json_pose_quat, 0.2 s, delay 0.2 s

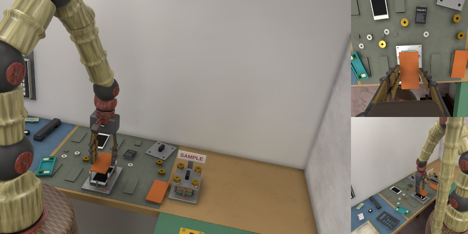R 437 35 95, 0 0 -100, 36 -93 0, 56. Base. Camera -430 -691 883, 78 41 -47, 52 -85 12
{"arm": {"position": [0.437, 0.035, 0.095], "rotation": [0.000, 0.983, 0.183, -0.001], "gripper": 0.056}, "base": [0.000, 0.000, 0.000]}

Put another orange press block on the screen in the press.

{"arm": {"position": [0.438, 0.035, 0.076], "gripper": 0.053}}
